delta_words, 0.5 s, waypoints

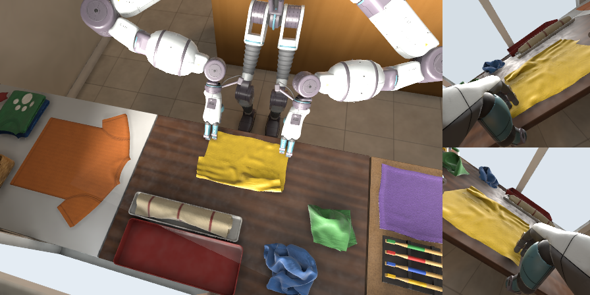R -89 1014 600, -2 100 -5, -26 -6 -96, 61, tips 21 18 154, 30 99 155, 6 99 154. L 197 1014 521, -1 100 -6, 25 6 97, 60, tips 21 -18 153, 30 -98 155, 6 -99 155. Base. Camera 1812, -6 89 45, 100 7 0

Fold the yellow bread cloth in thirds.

R right 5 down 14 away 21 tipnear 14 tipleft 4 close 2t500499499i500499500m500499501 L right 6 down 14 away 23 tipnear 14 tipleft 4 close 1t500501500i500500500m500501500 B500500500
